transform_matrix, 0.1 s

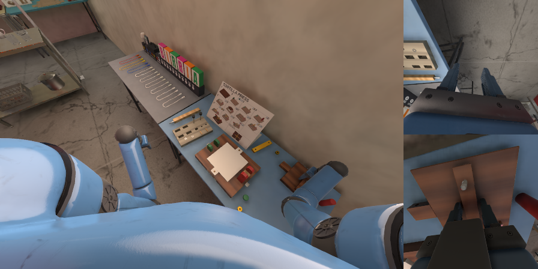R 392 -573 37, 0 0 -100, -69 -72 1, 45. L 384 381 198, 21 12 -97, -48 88 1, 52. Base. Camera 99 11 870, 53 8 -84, 16 -99 0
right matrix: 0.725 -0.689 -0.004 0.392 -0.689 -0.725 -0.004 -0.573 0.000 0.006 -1.000 0.037; gripper: 0.045
left matrix: -0.853 -0.479 0.207 0.384 -0.464 0.878 0.120 0.381 -0.239 0.006 -0.971 0.198; gripper: 0.052
base: 0.000 0.000 0.000

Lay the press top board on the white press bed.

right matrix: 0.725 -0.689 -0.004 0.392 -0.689 -0.725 -0.004 -0.573 0.000 0.005 -1.000 0.036; gripper: 0.009
left matrix: -0.853 -0.479 0.207 0.384 -0.464 0.878 0.119 0.381 -0.239 0.006 -0.971 0.198
